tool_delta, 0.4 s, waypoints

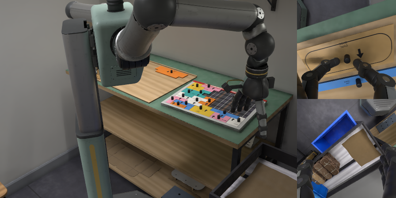R 284 533 823, 0 100 0, -20 0 98, 126, tips 0 -75 145, 23 74 147, 0 74 147, -23 74 147. L -401 828 1982, 0 100 0, -43 0 90, 25, tips 0 22 145, 23 -103 129, 0 -20 147, -23 -102 129. Base. Camera 873, -2 48 88, 100 5 0

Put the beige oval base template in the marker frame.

R500500500500500500500i500500500m500500500r500500500 L500501510500500500501t500500500i500501501m500500500r500499500 B500500500
